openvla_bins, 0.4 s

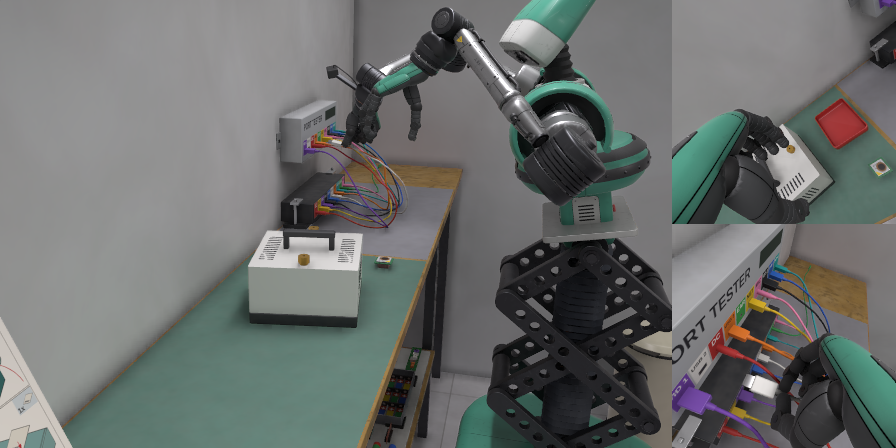R 24 -189 1724, -39 86 32, 27 -22 94, 0, tips 17 37 107, 20 52 108, 6 44 65, -10 42 58, -22 41 53. L 107 -174 1311, -1 95 30, 96 9 -26, 61, tips 15 -9 125, 21 -85 126, 4 -85 125, -12 -86 122, -27 -87 110. Base. Camera 538, 1 -95 -30

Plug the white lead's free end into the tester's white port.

104 133 136 117 141 108 0 128 128 128 128 128 128 128 127 130 128 127 129 129 127 129 128 128 128 128 128 128 161 128 128 128 128 128 128 128 128 128 128 128 128 128 128 128 128 128 128
